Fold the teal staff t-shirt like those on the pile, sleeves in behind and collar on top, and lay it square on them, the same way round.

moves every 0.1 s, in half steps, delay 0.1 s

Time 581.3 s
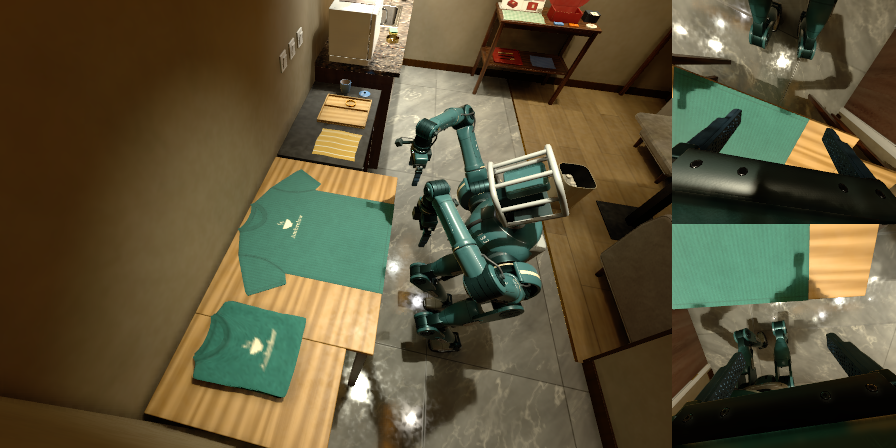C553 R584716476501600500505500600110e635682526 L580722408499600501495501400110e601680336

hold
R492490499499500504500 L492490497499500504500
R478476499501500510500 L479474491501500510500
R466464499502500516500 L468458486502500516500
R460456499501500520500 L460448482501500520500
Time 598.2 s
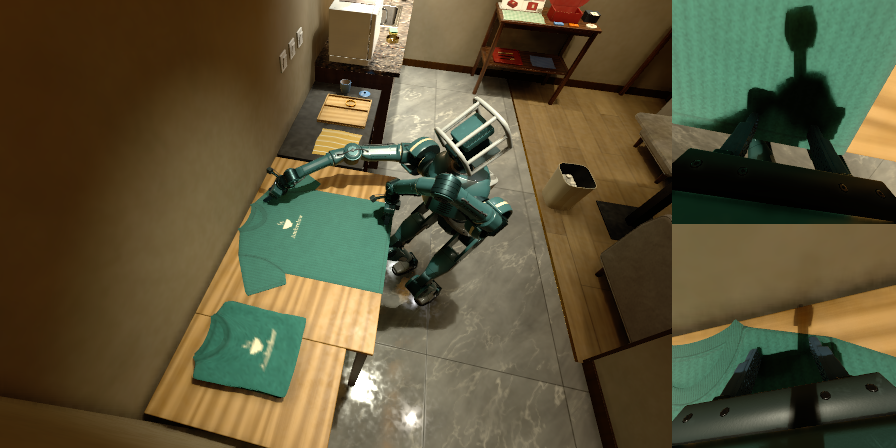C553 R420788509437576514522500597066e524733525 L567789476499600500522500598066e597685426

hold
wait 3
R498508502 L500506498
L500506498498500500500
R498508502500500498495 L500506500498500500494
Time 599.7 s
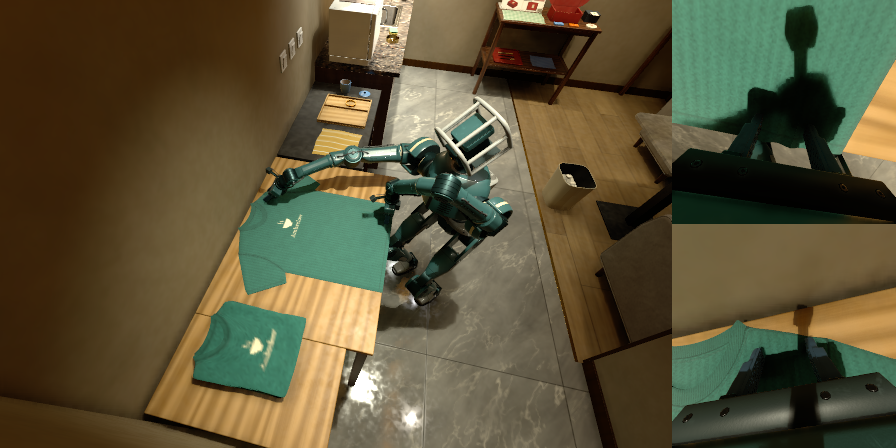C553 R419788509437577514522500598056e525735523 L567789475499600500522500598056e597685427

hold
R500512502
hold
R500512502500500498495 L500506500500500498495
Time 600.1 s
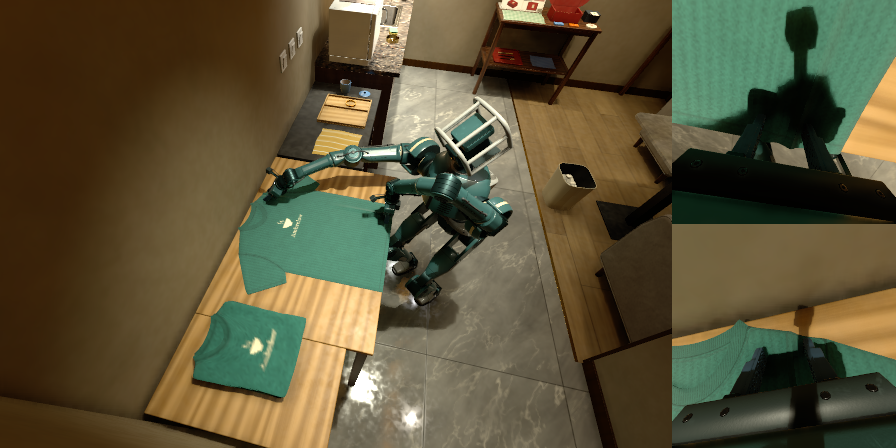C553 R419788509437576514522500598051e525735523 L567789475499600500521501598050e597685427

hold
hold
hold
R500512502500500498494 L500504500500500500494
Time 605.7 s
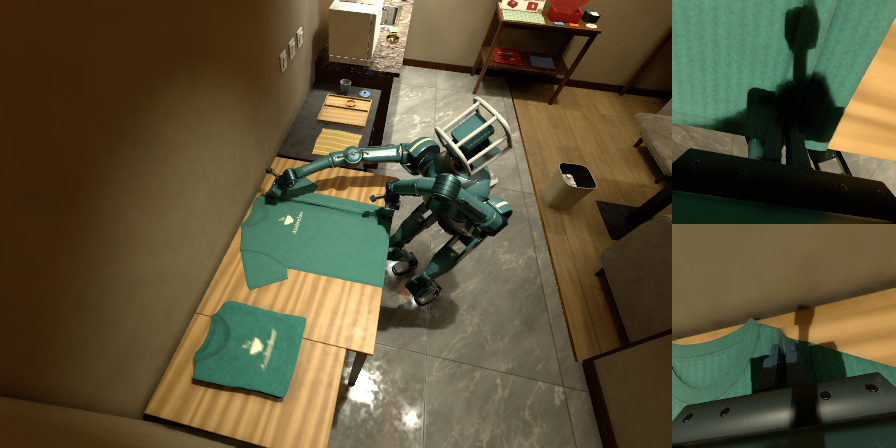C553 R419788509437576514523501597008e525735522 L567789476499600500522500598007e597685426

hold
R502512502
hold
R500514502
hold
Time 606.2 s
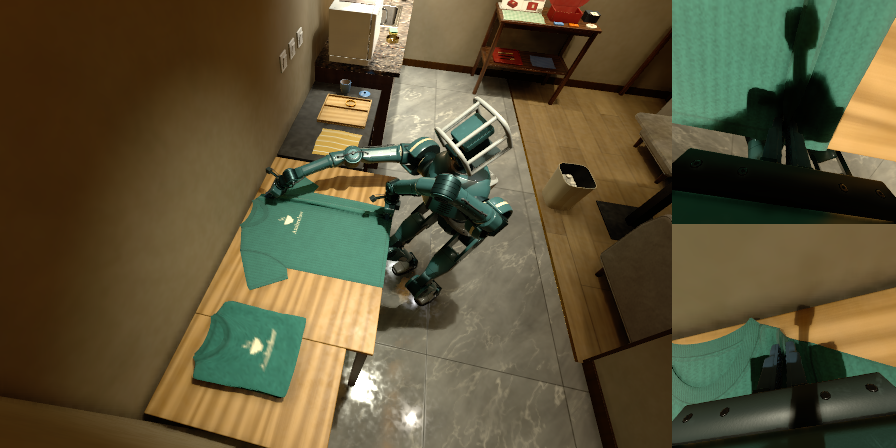C553 R419788509437576514523501597008e525735523 L567789476499600500522500598007e597685426

hold
hold
R502512502
hold
R500514502
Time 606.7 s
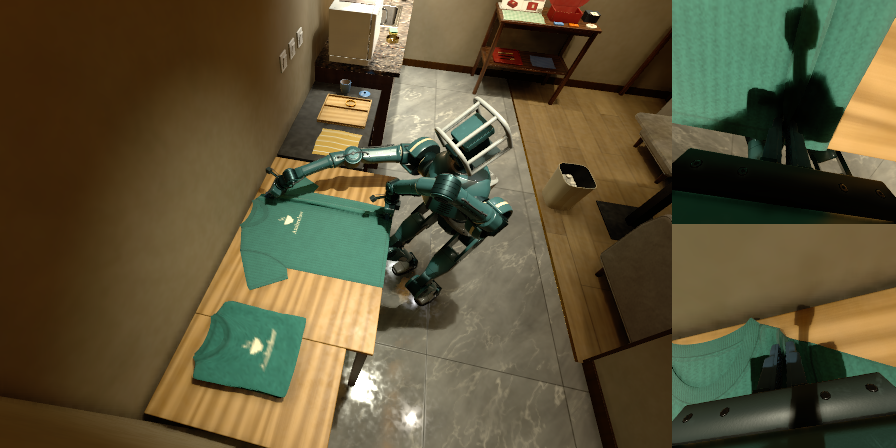C553 R419788509437576514523501597008e525735523 L567789476499600500522500598007e597685426

hold
hold
hold
R502512502
hold
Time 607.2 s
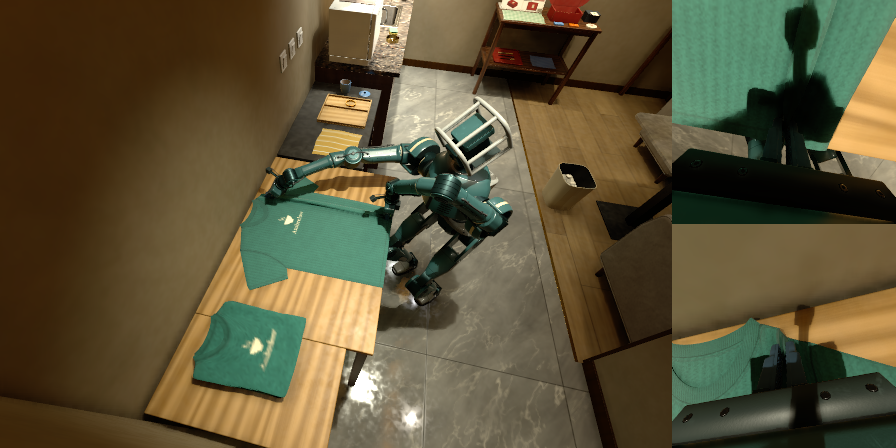C553 R419788509437576514523501597008e525735523 L567789476499600500522500598007e597685426

R500514502
hold
hold
hold
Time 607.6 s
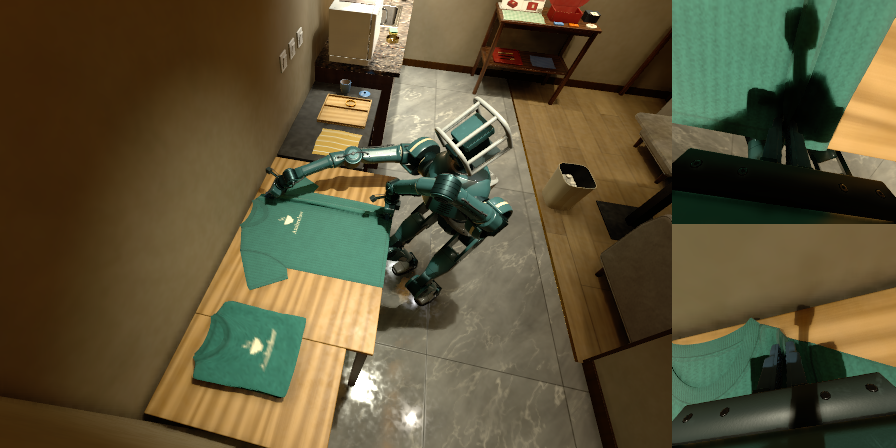C553 R419788509437576514523501597008e525735522 L567789476499600500522500598007e597685426

R502512502
hold
R500514502
hold
hold
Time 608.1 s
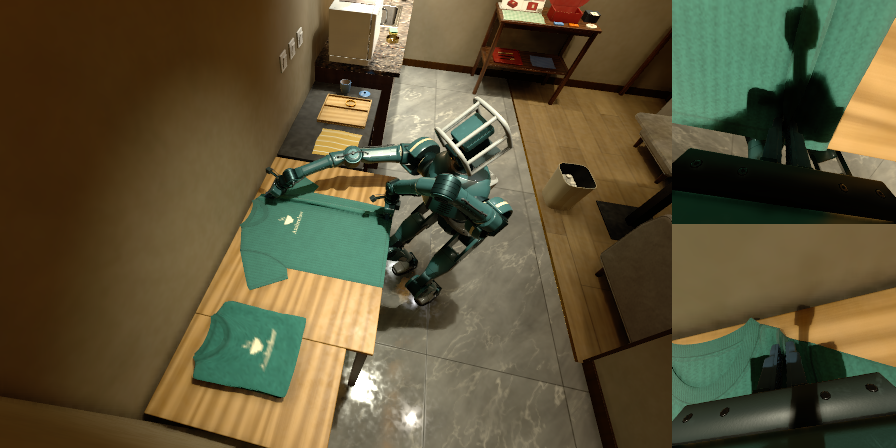C553 R419788509437576514523501597008e525735522 L567789476499600500522500598007e597685426

hold
hold
R502512502
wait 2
L500504498
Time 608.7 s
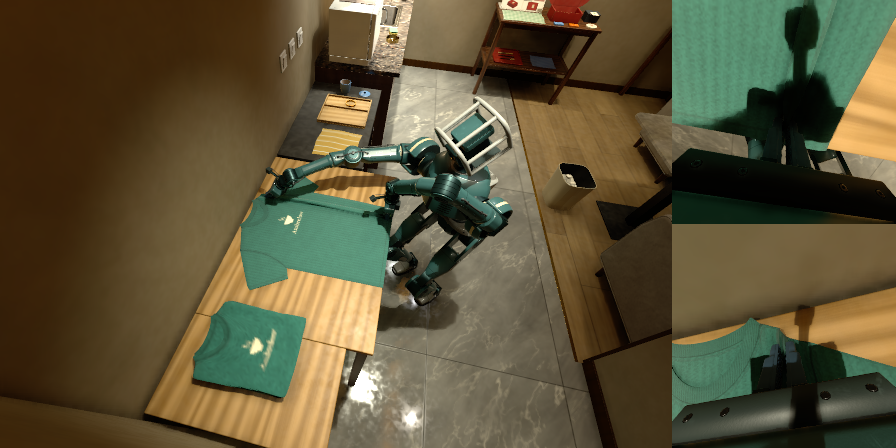C553 R419788509437576514523501597008e525735523 L567789476499600500522500598007e597685426

R500506502e501500496 L500498498e499494504
R500494502e501488496 L500488500e499482504
R502478502e500472498 L500474500e497470504
R500460500e500460500 L502460500e500460500
R500448500e500452502 L502448500e503454496
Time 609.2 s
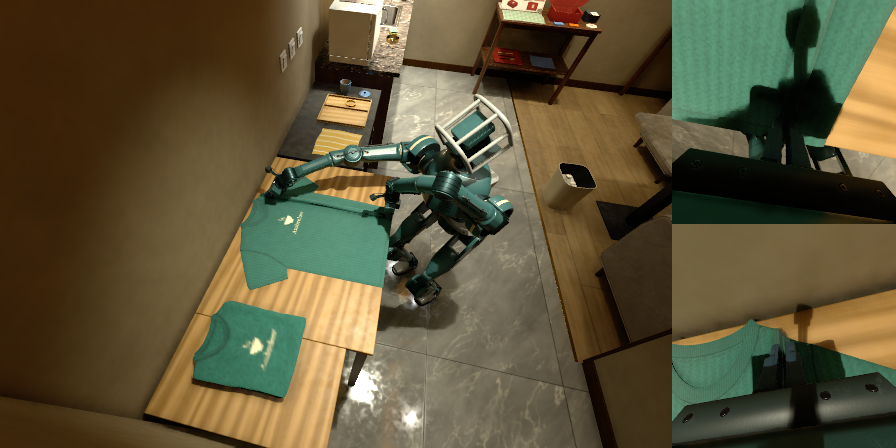C553 R419785510438577514523500597007e525730523 L567785475500600500522500598006e597679427

R500448500e499452504 L500446500e503454496
R500454502e500454502 L500454500e500456500
R500460502e500458500 L500460500e500460502
R500460500e500460500 L500462500e500462500
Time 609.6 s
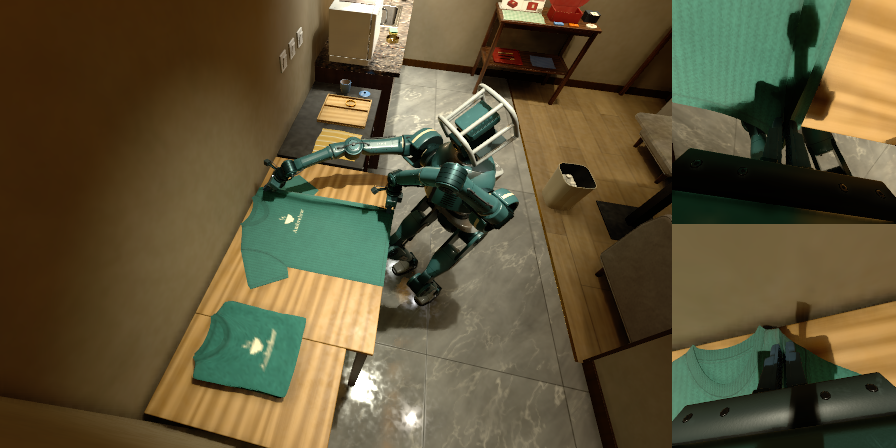C553 R419773510438577514523500597007e525719523 L567773475500600500522500598006e598669426

R500462500e500462500 L500462500e498462500
R500458500e500460500 L500458500e500458500
R500462500e500460500 L500462500e500460502
R500464500e500462500 L500464500e498462502
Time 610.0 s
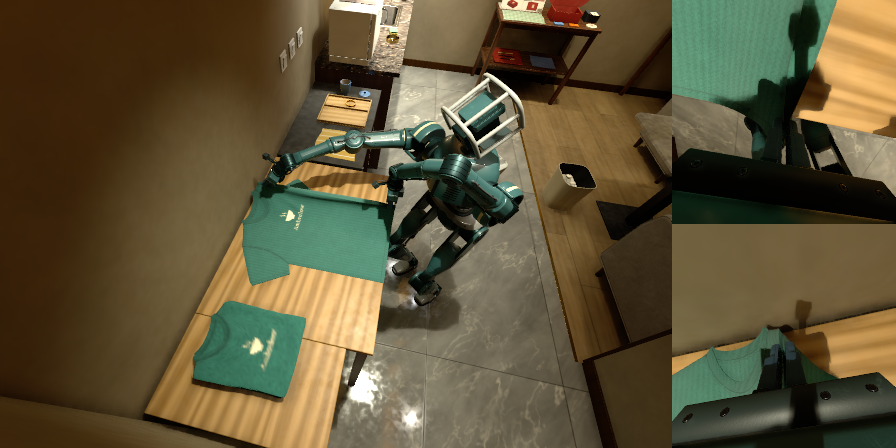C553 R419765510438577514523500597007e524710523 L567765475500600500522500598006e598660426

R500462500e500460498 L502462500e498460500
R500456500e500458500 L500458500e500458500
R500458500e500460500 L500458500e500460500
R500462502e500462500 L500460500e500460500
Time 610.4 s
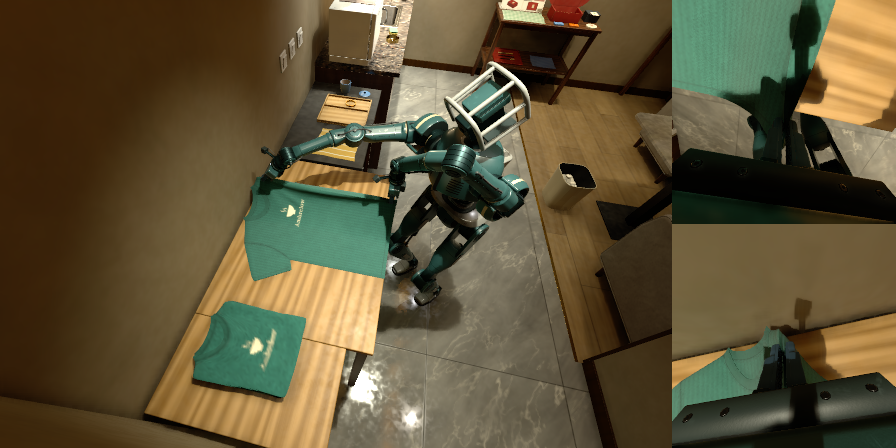C553 R419756509437577514523500597007e525701523 L567756475500600500522500598006e598651426

R500468502e500464498 L502466500e498462502
R500476500e501472496 L502478500e495470505
Le496486503
L500498500
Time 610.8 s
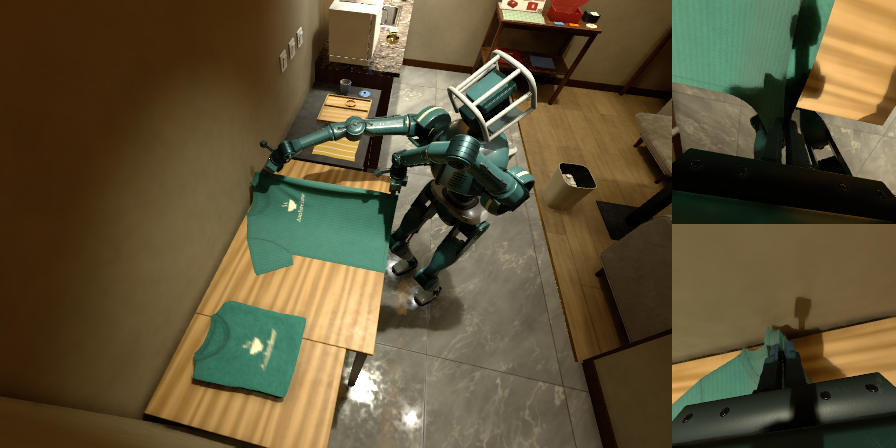C553 R419750510438577515523500597007e525696523 L567750475500600500522500598006e597645427

hold
hold
L500498500
hold
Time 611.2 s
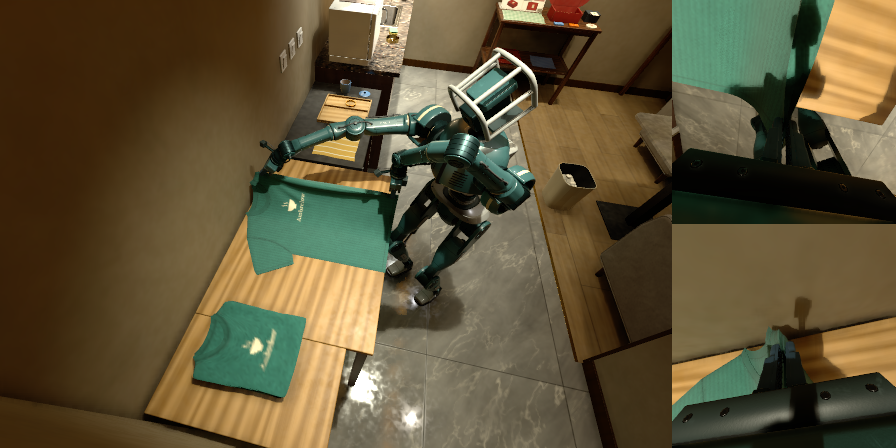C553 R419750510438577514523500597007e525696523 L567750475500600500522500598006e597645427

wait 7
R498496498 L500496500e499504494
R499494496500498502500 L500494500e497506490
R499490494 L500490498498498500500e498504486
R499482496 L500484498e500500486
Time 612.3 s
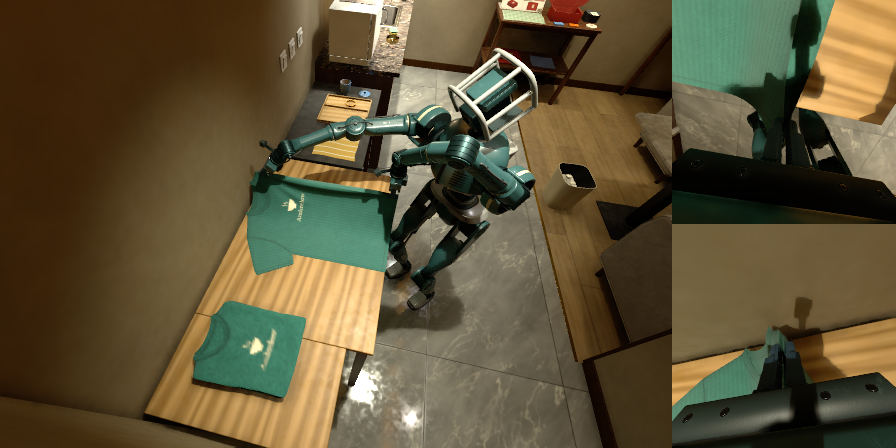C553 R419748509437576514522500598007e525695523 L567749475500600499522501598006e597646425

R499478494498500500500 L501478496498500500500e506494489
R499474494496500499500 L499474494498502500500e509488491
R499468492496500501500 L499470490496500501500e511486493
R497464492496500501500 L497466490494500501500e513484494
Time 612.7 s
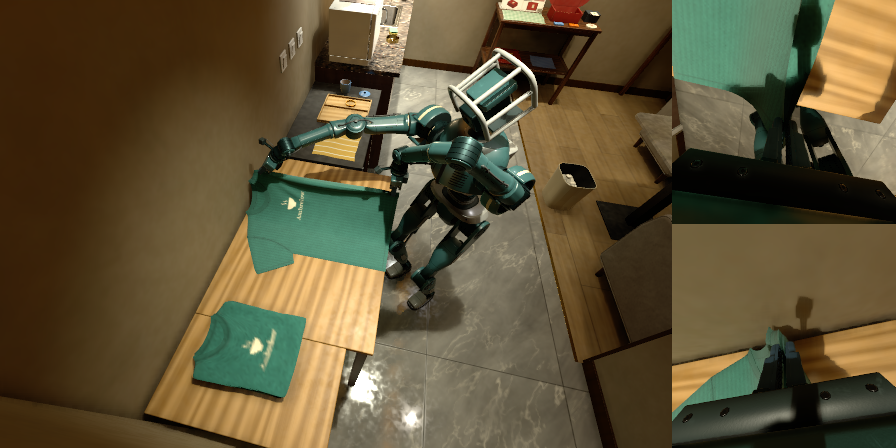C553 R419743507437576512522503598007e524692523 L567743474499600497522503598006e598644423

R497462490496500501500 L497462490
R498458488496500501500 L498458488496500501500
R498454488494500501500 L498454486494500501500
R498450488494500501500 L500452486492500501500
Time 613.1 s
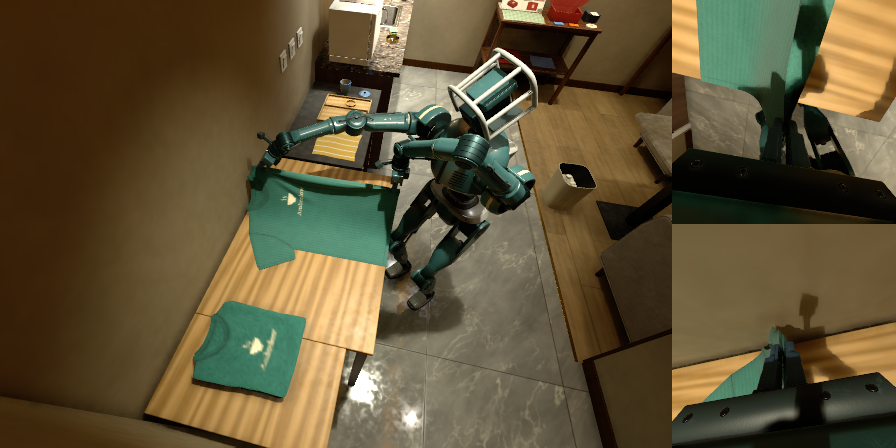C553 R418734505436576509522507597007e525688523 L566734471498600493522507597006e602640420

R502448488494502501500 L498450482492502501500
R504446488494502503500 L501448478494502501500
R505442491494504503500 L503444474494502501500
R509442491492504501500 L506442471492504501500
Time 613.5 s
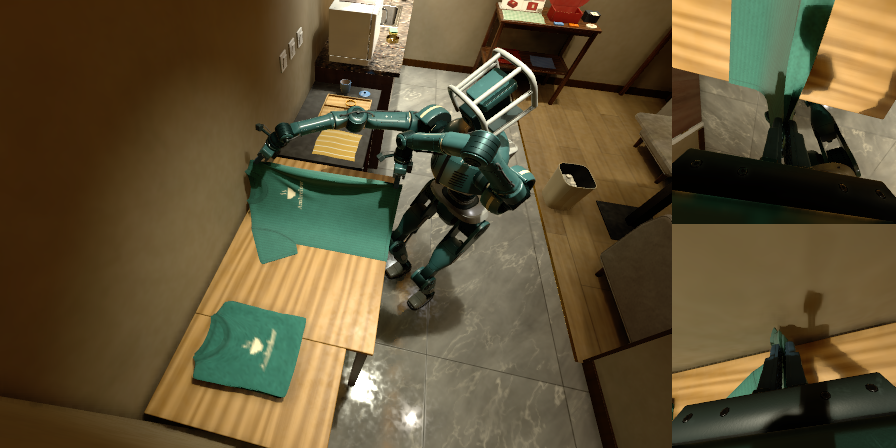C553 R419722502435576507523512597007e525682524 L567722467497599488523512597006e608635417

R515440492492504503500 L507442465492506501500
R519438494492506503500 L509440461492508501500
R521436495492508503500 L512438457490508503500
R523436495492508503500 L512438453490508503500e545476478
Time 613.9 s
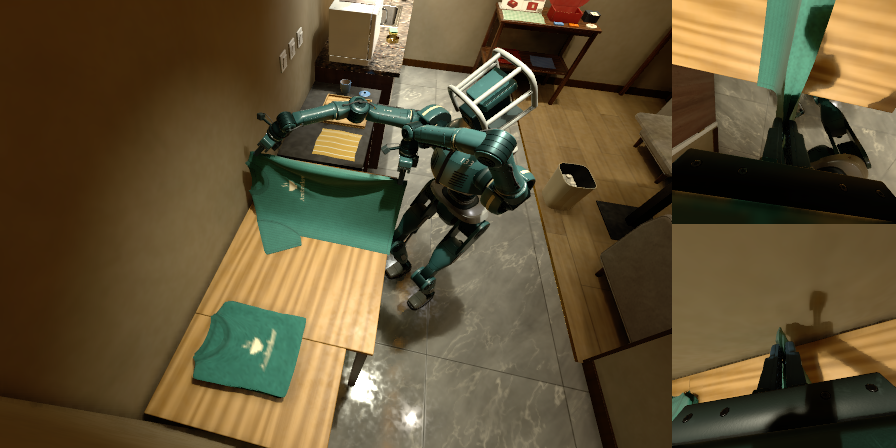C553 R422710501434575505527518595007e527674529 L568711460495598483527518595006e615630412

R527436498490508503500 L513438451490508503500e548478476
R530438500490510503500 L513438449490510503500e546482470
R532438500492510503500 L513438447492510503500e547486466
R534436499492510503500 L513438445492510503500
